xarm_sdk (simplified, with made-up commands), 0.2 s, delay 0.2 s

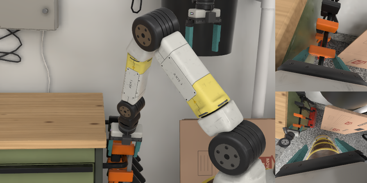R 509 -58 1276, 0 0 -100, 0 -100 0, 110. L 633 193 880, 47 -16 -87, -44 -89 -7, 86. Camera -753 1002 1566, 82 -51 -27, -52 -85 3
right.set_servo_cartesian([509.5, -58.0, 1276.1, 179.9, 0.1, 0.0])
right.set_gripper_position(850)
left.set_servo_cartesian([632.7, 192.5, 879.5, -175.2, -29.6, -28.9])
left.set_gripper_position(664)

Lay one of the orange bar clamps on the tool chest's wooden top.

right.set_servo_cartesian([509.7, -57.8, 1276.1, 180.0, 0.1, 0.0])
left.set_servo_cartesian([632.2, 191.5, 892.6, -175.2, -29.5, -28.8])
left.set_gripper_position(587)
